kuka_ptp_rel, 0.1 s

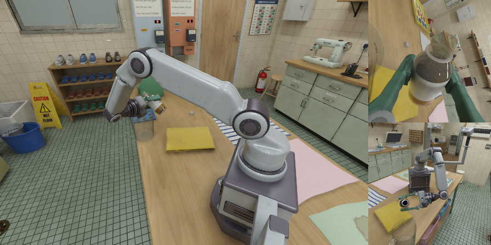R joints -5 64 81 -75 86 -84, 467 -167 227, -9 -98 -20, -64 -10 76, 44. Camera 40 381 566, 37 -75 -55, -89 -45 0

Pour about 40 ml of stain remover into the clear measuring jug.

PTP_REL {A1 0.43, A2 0.69, A3 -1.38, A4 -0.60, A5 0.19, A6 -1.28}
GRIP(34.0)
